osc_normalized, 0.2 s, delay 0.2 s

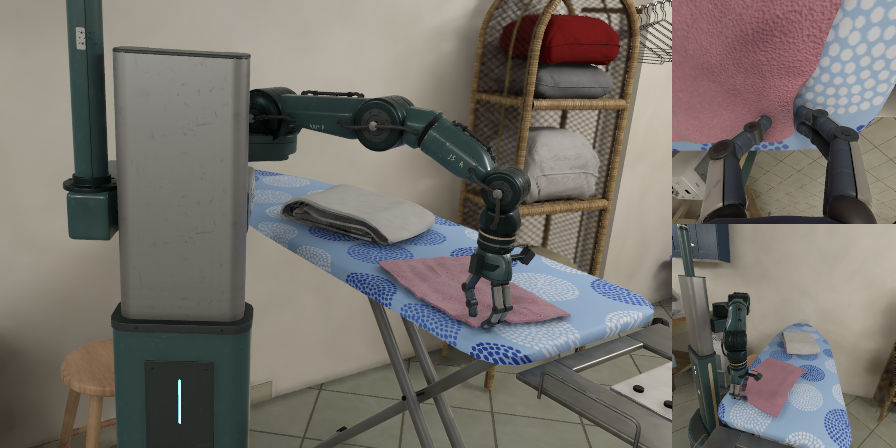R -120 -504 917, 6 4 -100, -88 -47 -7, 24, tips 0 -20 122, 10 19 123, -10 19 123. Camera -1167 -163 1385, 95 -8 -29, -6 -100 6

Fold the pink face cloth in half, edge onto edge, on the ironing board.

[0.007, 0.000, 0.003, 0.000, 0.000, 0.000, 0.77, 0.000, 0.012, 0.000, 0.000, -0.013, 0.000, 0.000, -0.013, 0.000]
